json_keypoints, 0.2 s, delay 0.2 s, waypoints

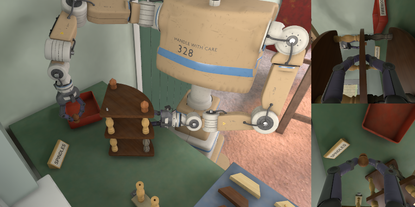R 430 -409 145, -1 1 -100, -96 27 1, 21, tips 0 -19 145, 0 19 146. L 305 -179 137, 37 -93 1, 1 -1 -100, 6, tips 0 11 145, 0 -11 146. Base. Camera 869 202 802, -67 -35 -66, -46 89 0
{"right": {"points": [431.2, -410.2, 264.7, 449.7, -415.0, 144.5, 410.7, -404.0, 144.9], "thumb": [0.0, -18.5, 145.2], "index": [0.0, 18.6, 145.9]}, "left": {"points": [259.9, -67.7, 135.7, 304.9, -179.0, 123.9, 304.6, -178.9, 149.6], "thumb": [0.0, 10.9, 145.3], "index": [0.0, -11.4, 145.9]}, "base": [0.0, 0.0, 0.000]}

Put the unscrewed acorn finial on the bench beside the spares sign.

{"right": {"points": [431.6, -454.2, 194.7, 438.0, -465.7, 74.7, 424.1, -442.7, 74.8], "thumb": [0.0, 3.2, 135.0], "index": [0.0, -13.8, 129.3]}, "left": {"points": [259.9, -67.6, 136.8, 305.0, -178.8, 127.1, 304.8, -178.8, 147.1], "thumb": [0.0, -10.1, 134.3], "index": [0.0, 21.6, 125.9]}, "base": [0.4, 0.2, 0.000]}
